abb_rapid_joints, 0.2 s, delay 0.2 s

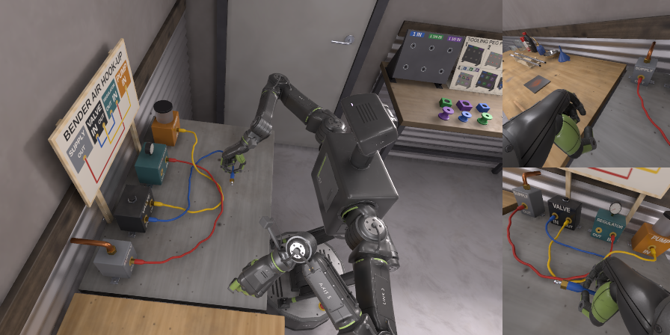R joints 95 59 -89 133 -116 72 -81, 420 -136 964, -2 40 -92, 97 -21 -10, 0, tips 17 34 107, 20 51 109, 7 45 62, -10 43 55, -22 42 50. L joints 95 80 -69 136 67 -91 105, 418 305 1053, 31 -31 -90, -71 -70 0, 12, tips 17 -27 107, 17 -66 108, 6 -44 74, -10 -40 66, -22 -39 60. Torso joints 359. Base. Camera 486 620 1911, -12 -63 -76, -99 8 9
T_ROB_R: MoveAbsJ [95.4,59.3,-88.7,133.4,-115.6,72.1,-80.7], vmax, fine, tool0;
T_ROB_R: g_MoveTo 0.0;
T_ROB_R: Set_thumb [16.9,33.8,107.4];
T_ROB_R: Set_index [19.5,51.5,109.0];
T_ROB_R: Set_middle [6.8,45.1,62.1];
T_ROB_R: Set_ring [-10.1,43.4,55.5];
T_ROB_R: Set_little [-22.0,42.3,50.3];
T_ROB_L: MoveAbsJ [94.5,79.9,-68.9,135.6,67.5,-91.1,105.0], vmax, fine, tool0;
T_ROB_L: g_MoveTo 12.5;
T_ROB_L: Set_thumb [17.1,-27.4,106.8];
T_ROB_L: Set_index [17.3,-66.2,107.6];
T_ROB_L: Set_middle [6.4,-43.5,73.7];
T_ROB_L: Set_ring [-10.0,-40.3,65.9];
T_ROB_L: Set_little [-21.6,-38.8,59.6];
Set_torso [359.2];
Set_base [0.0,0.0,0.0];

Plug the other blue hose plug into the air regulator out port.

T_ROB_R: MoveAbsJ [95.8,49.3,-88.7,125.9,-117.5,86.5,-59.8], vmax, fine, tool0;
T_ROB_R: Set_thumb [18.8,47.0,99.3];
T_ROB_R: Set_index [22.0,35.6,97.9];
T_ROB_R: Set_middle [6.8,45.2,62.1];
T_ROB_R: Set_ring [-10.0,43.8,55.7];
T_ROB_R: Set_little [-21.5,41.9,50.7];
T_ROB_L: MoveAbsJ [94.5,79.9,-69.0,135.6,67.4,-91.1,105.0], vmax, fine, tool0;
T_ROB_L: g_MoveTo 12.6;
T_ROB_L: Set_thumb [17.1,-27.3,106.8];
T_ROB_L: Set_index [17.2,-65.8,107.3];
T_ROB_L: Set_middle [6.4,-43.6,73.9];
T_ROB_L: Set_ring [-10.0,-40.3,65.5];
T_ROB_L: Set_little [-21.0,-38.9,59.0];
Set_base [0.2,0.1,0.0];
